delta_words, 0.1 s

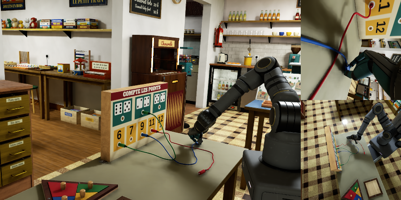R 250 445 1255, 44 79 42, -69 0 72, 1, tips 13 30 104, 13 50 105, 5 37 56. Base. Camera 457, 1 19 98, 100 -4 0

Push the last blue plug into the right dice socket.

R up 2 close 1t502512496i502489496m500500497 B500500500
